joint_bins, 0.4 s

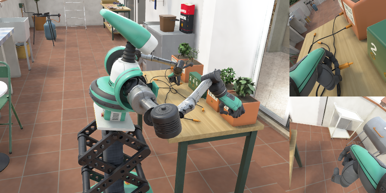R joints 146 88 -122 130 -113 81 -99, 475 -328 192, 12 18 -98, 82 -57 0, 12, tips 17 28 106, 17 66 108, 7 44 74, -10 40 66, -21 39 59. L joints 88 68 -88 100 50 -99 136, 518 443 31, 18 3 -98, 17 -99 0, 0, tips 16 -37 106, 19 -53 108, 7 -45 63, -10 -44 56, -22 -42 51. Torso joints 192. Base. Camera -161 -1225 758, 23 88 -42, 97 -24 1

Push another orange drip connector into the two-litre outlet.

128 128 128 128 128 128 128 32 128 128 128 128 128 128 128 128 128 128 128 128 128 128 128 131 105 132 91 130 129 106 0 128 128 128 128 128 128 128 128 128 128 128 128 128 128 128 128 128 128 128
